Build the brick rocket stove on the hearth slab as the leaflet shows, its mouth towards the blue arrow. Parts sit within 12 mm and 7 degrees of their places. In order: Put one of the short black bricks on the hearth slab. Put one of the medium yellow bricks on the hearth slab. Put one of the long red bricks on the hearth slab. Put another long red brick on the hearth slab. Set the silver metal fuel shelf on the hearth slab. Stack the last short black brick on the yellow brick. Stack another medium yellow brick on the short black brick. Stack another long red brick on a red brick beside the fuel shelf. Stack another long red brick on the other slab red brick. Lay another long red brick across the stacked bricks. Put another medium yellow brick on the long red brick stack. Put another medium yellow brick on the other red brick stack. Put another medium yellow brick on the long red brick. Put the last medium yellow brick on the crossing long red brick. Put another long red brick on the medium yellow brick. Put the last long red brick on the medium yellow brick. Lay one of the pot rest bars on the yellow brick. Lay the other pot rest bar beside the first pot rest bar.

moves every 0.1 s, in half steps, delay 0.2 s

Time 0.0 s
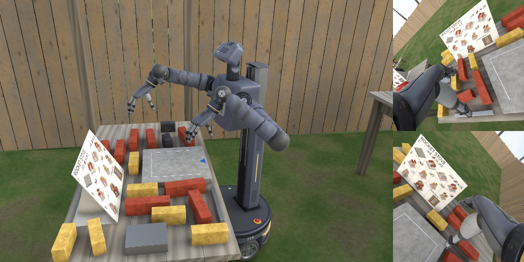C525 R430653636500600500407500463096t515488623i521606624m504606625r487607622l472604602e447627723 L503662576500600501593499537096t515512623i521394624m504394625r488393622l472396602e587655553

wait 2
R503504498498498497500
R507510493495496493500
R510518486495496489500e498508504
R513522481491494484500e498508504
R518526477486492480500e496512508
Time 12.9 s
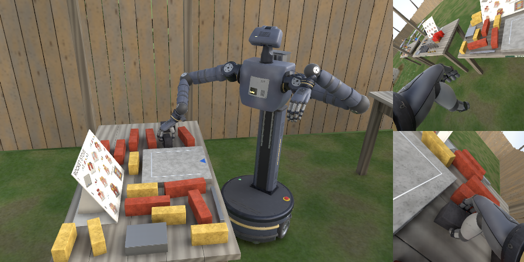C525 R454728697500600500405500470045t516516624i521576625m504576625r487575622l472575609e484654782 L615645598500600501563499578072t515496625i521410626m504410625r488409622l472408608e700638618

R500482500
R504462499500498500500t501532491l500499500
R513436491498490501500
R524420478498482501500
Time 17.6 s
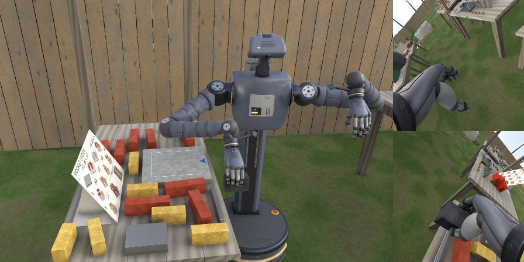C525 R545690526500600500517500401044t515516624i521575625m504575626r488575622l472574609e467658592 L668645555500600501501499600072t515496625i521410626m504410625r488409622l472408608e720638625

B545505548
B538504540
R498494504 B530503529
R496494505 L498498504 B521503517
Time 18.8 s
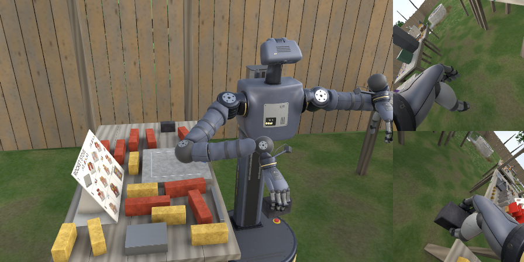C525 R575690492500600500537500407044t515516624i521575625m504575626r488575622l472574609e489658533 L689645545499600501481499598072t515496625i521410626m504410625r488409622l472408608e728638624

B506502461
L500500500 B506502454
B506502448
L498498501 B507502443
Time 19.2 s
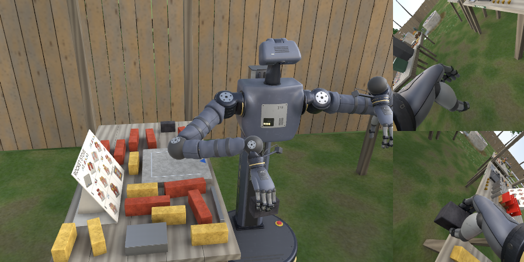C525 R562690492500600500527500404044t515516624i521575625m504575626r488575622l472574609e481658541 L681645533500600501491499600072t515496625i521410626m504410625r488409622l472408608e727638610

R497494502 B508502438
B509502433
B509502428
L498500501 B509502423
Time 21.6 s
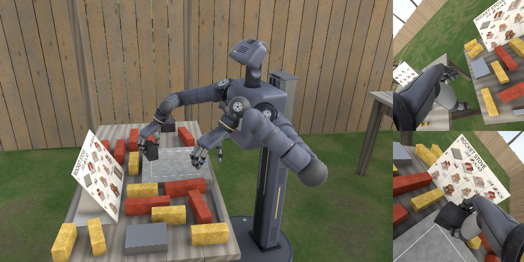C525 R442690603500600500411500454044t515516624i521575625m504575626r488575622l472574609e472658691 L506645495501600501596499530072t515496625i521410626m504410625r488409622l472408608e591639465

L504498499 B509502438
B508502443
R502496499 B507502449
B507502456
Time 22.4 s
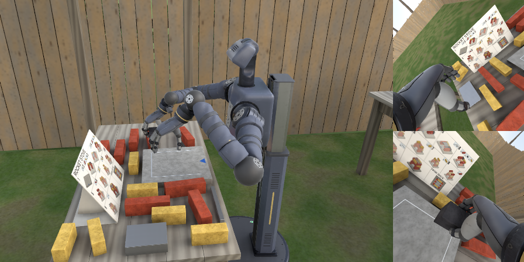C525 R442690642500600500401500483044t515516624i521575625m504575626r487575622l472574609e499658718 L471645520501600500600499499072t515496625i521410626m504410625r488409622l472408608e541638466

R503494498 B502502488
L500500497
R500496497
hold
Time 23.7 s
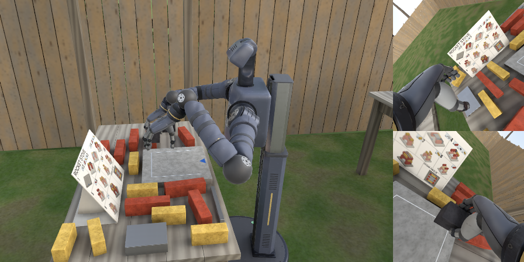C525 R443691648500600500401500488044t515516624i521575625m504575626r487575622l472574609e505658722 L464646524501600500600499495072t515496625i521410626m504410625r488409622l472408608e532638468

R499558488r500495499 L429562460498486501500
R499556488 L428566458500484503500
R501546492 L426568459500486503500
R501530494 L426566459498486501500
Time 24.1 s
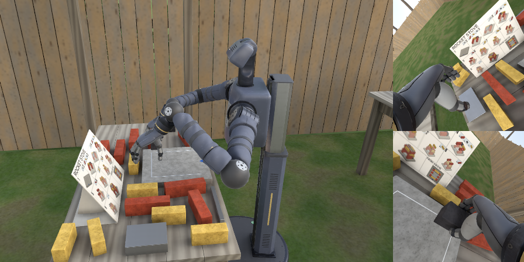C525 R442702646500600500401500487044t515516624i521575625m504575626r487575622l472574609e506664720 L451658517501600500600499504072t515496625i521410626m504410625r488409622l472408608e530644469

R500512497 L426566459498486501500
L426568459500484503500
L429568460500484503500
L429568460500486503500
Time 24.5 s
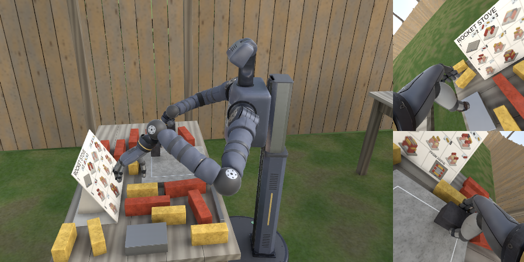C525 R442710645500600500401500487044t515516624i521575625m504575626r487575622l472574609e507667719 L436672508501600500599499514072t515496625i521410626m504410625r488409622l472408608e524654473

L428570461498486501500
L429570462498484501500
R500496500 L430572461500484503500
L434574463500486503500
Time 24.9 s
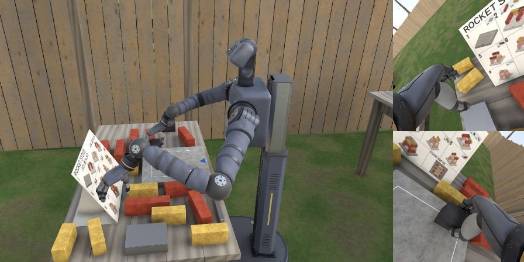C525 R443710645500600500401500487044t515516624i521575625m504575626r487575622l472574609e507667719 L420687499501600500597499525072t515496625i521410626m504410625r488409622l472408608e517663479

L442572468498488501500
L451564473498488501500
L466552483500490503500
L481538491500492503500
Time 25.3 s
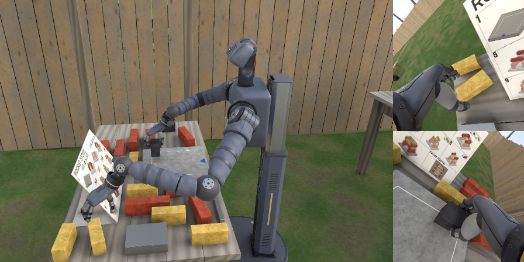C525 R442710645500600500401500487044t515516624i521575625m504575626r487575622l472574609e507667719 L407703492501600500594499535072t515496625i521410626m504410625r488409622l472408608e508669487

L492520496
hold
hold
hold
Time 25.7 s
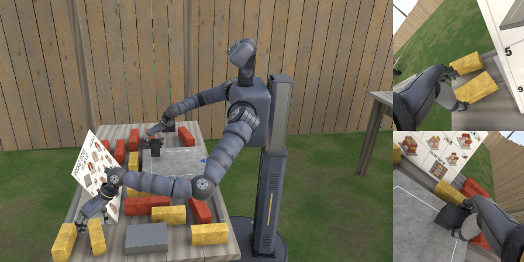C525 R442710645500600500401500487044t515516624i521575625m504575626r487575622l472574609e507667719 L401712489500600500592500540072t515496625i521410626m504410625r488409622l472408608e504672491

hold
hold
L503498498
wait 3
R499506508500496497500 L495518511t500497500i500504500m500505500r500505500l500508501
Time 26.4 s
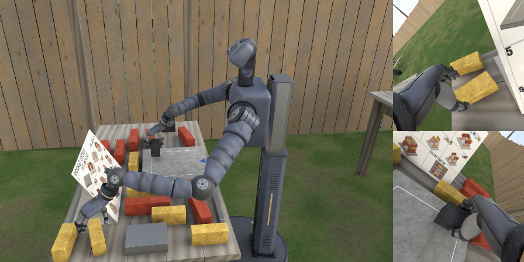C525 R442710645500600500401500487044t515516624i521575625m504575626r487575622l472574609e507667719 L402712489500600500592500540072t515496625i521410626m504410625r488409622l472408608e505672491

R498520514502494496500 L490538520
R498532511 L493558517t500497500i500504500m500505500r500505500l500507501
R500534503 L497562507t500497500i500504500m500505500r500505500l500505500
R502526499e503506498 L502552499t500497500i500504500m500505500r500505500l500505500
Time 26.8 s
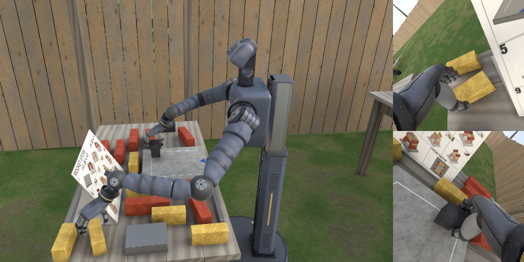C525 R442714647502600501401502485044t515516624i521575625m504575626r487575622l472574609e508667719 L400717491500600500592500540066t515494625i521413626m504414625r488413622l472415609e503674493

R502514499e500500500 L502532499t500497500i500504500m500505500r500505500l500504500
R500504500 L502516499t500496500i500504500m500505500r500505500l500505500
R501502502 Lt500496500i500505500m500505500r500505500l500505500
Lt500496500i500505500m500505500r500505500l500505500
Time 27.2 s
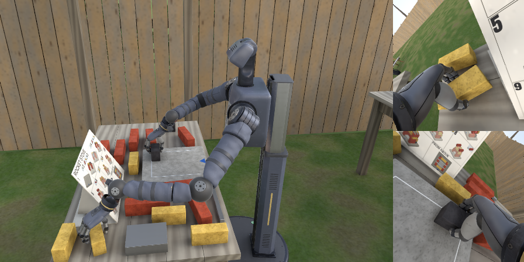C525 R442719647501600501401501485044t515516624i521575625m504575625r487575622l472574609e509669719 L400727492500600500592500540057t515491625i521417626m504419625r488419622l472421609e503677496

Lt500496500i500505500m500505500r500505500l500505500
Lt500495500i500505500m500505500r500505500l501500500
Lt500500499i500505500m499500500r500502500
Li500506500r500499500
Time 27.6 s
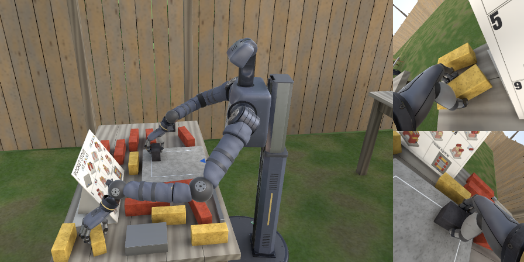C525 R442719647501600501401501485044t515516624i521575625m504575625r487575622l472574609e509669719 L400728491500600500592500540048t515487625i521424626m504425626r488425622l472426609e503677496

Ri500484496r501495499l499499500 Lt500492499i500504499m500503499r500501500
Lt501479497i500509498m501507498r500503499
Lt502468493i500515496m501510497r500504499l499501500
Lt502467492i500517496r500505499
Li499518496m500511497
Ll500502500
Rt501533491i500484497l500498500 L498500501l501502500
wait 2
R500504500t500517497i500492499m500495499r500498500l500499500 L500480500
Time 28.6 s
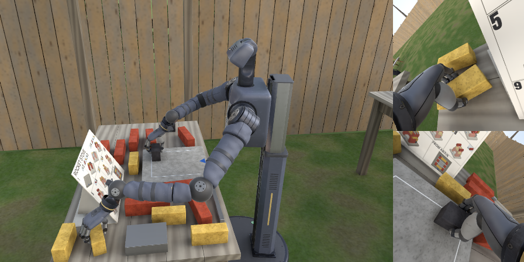C525 R442719647501600501401502485044t515515624i521575625m504575625r488574622l472574609e509669719 L400728491500600500592500540044t515485624i521426625m504426625r487426622l473426609e503677496

R500502500t499500500i499500500m500499500r500500501l500501500 L500458500
Rt500499500i500502500m500502500r500502500l500502500 L499426498
R501498502t500498500i500503500m500503500r500503500l500504500 L500398500
R503476500t500498500i500504500m500505500r500505499l500505500 L506382505500502500500
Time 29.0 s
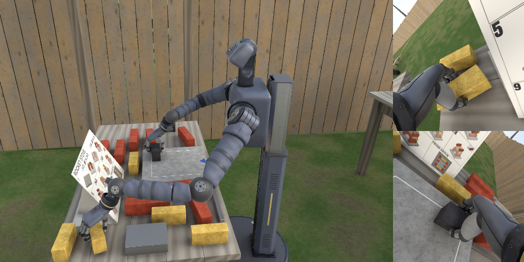C525 R442719647502600501401502485047t515513624i521575625m504575625r488575622l472574609e509669719 L400724491501600500592499540044t516485624i520426626m504426625r487426621l473426609e504677496

R501446502t500494500i500508500m500508500r500508500l500511500 L514382510500504500500e500460473
R491424504t500489500i500513500m500513500r500513500l500515499 L530388518500504500500e509462469
R477416509t500492500r500511500 L546396526500504500500
R450426519 L558408540501506502500
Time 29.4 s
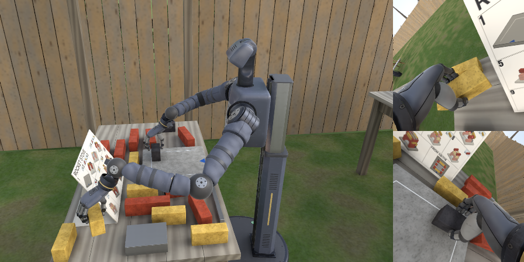C525 R441712647502600501401502485058t515509624i521582625m504582625r488582622l472584610e508667720 L402701493500600500592500539044t516485624i520426626m504426625r487426621l473427609e503670491

R424448528498502501500 L568420550500506500500
R407472532 L573434561502506499500
R401492534t500501500 L575444567502506499500
R401508534500502503500e466490470 L575454574502506499500
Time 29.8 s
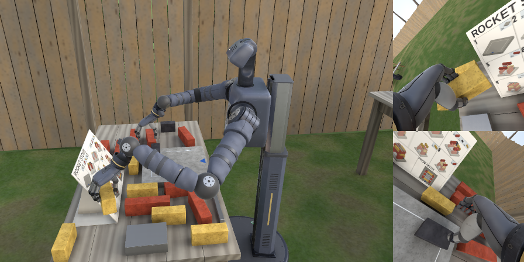C525 R429698651501600500401501485073t515502624i521590625m504590625r488591622l472592608e503661719 L415684501499600499594501535044t516485624i520426626m504426625r487426621l473427609e508665484

R403520533 L574460580502506499500
R406530533 L571470585502506499500t500467492l499501500
R409540531500502503500 L566476588502504499500
R417544528 L560484595502506499500e472510520
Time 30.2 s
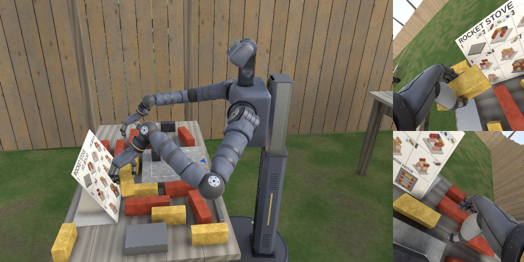C525 R407701657501600500401501486072t515503624i521590625m504590625r488591622l472592608e495659712 L430675517499600500595501531044t516485624i520426626m504426625r487426621l473427609e512663481

R429544524 L555488601502506499500e462496520
R448536520 L550492604502506499500t499467492l501502500e454480518
R465528513501502502500 L544496606502506499500e444474525
R483516507 L538502608502506499500e435474537
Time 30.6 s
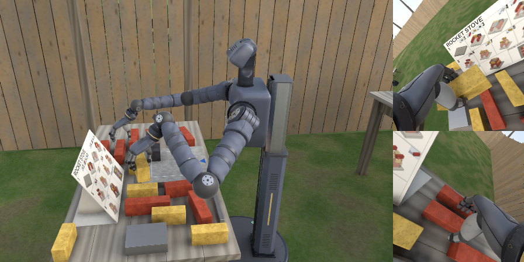C525 R390709663501600500401501487072t515503624i521590625m504590625r488591622l472592608e488660701 L443673537499600499596501527044t516485624i520426626m504426625r487426621l472427609e508664484

L532506610502506499500e429474546
R501500502 L526510609502506499500e428472557
L520514611502506499500e426466565
L513518611502506499500e429462568
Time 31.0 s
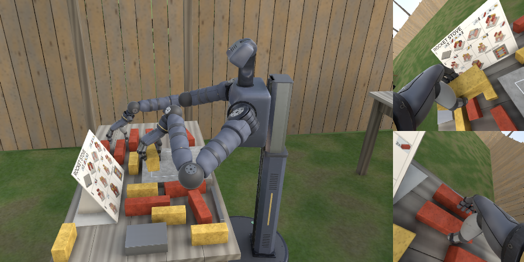C525 R387712664501600500401501488072t515503624i521590625m504590625r488591622l472592608e485660696 L450675560500600500597501523044t516485625i520426626m504426625r487426621l473427609e495659492

L506520609502506499500e434462577
L503522606502506499500e441460582
L497524606e445454588
L491528605500506500500e452454588
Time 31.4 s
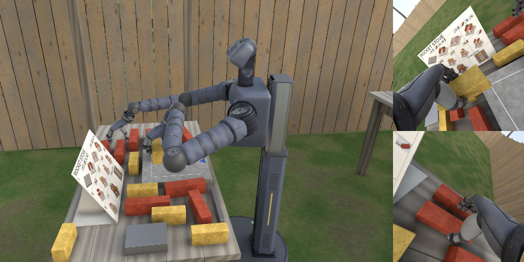C525 R387712664500600500401500488072t515503624i521590625m504590625r488591622l472592608e485660697 L452681583500600500598500519044t516485625i520426626m504426625r487426621l473427609e480652507

L486532601e464476587
L482534589503506500500e478502580
L482534577503506500500e488518565
L486532552e495520548
